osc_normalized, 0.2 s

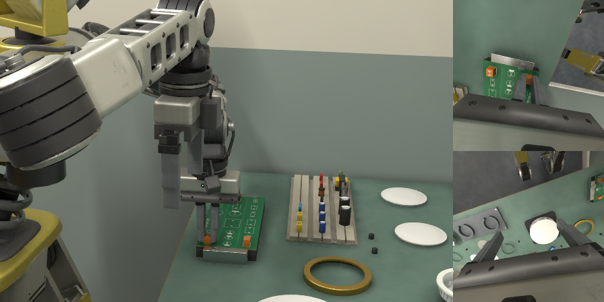R 313 -137 1070, 0 0 -100, 0 100 0, 110. L 277 174 839, 0 0 -100, -100 -8 0, 11. Base. Camera 527 -961 1411, -18 93 -33, 98 20 2

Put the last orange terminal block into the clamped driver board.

[0.000, 0.000, 0.000, 0.000, 0.000, 0.000, -1.00, 0.000, 0.000, 0.000, 0.000, 0.000, 0.000, 0.62, 0.000, 0.000, 0.000]
